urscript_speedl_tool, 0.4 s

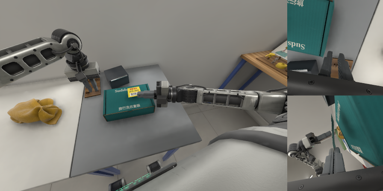R -15 356 300, -99 12 11, 9 97 -21, 0. L -233 350 330, 0 100 0, -98 0 -22, 15. Base. Head -23 50. Camera 1274, 0 77 64, 100 0 0

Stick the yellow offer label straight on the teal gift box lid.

speedl(in_tool([-0.002, 0.008, -0.002, 0.00, 0.00, 0.00]), a=5) # right
rq_move(255) # right
speedl(in_tool([0.000, -0.004, 0.001, 0.00, 0.00, 0.00]), a=5) # left
rq_move(221) # left
set_base([0.000, 0.000, 0.000])
set_head([0.00, 0.00])
